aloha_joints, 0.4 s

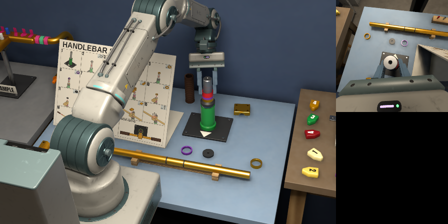R joints 8 63 -1 62 -13 84 -20, 604 -135 935, -51 -15 -85, -27 96 -1, 34. Torso joints 607. Base. Camera -603 -460 1860, 73 28 -63, 31 -95 -6
[0.146, 1.104, -0.014, 1.079, -0.219, 1.472, -0.351, 0.31, 0.607, 0.000, 0.000, 0.000]

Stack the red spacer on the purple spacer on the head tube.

[0.146, 1.104, -0.014, 1.083, -0.219, 1.467, -0.350, 0.49, 0.607, 0.000, 0.000, 0.000]
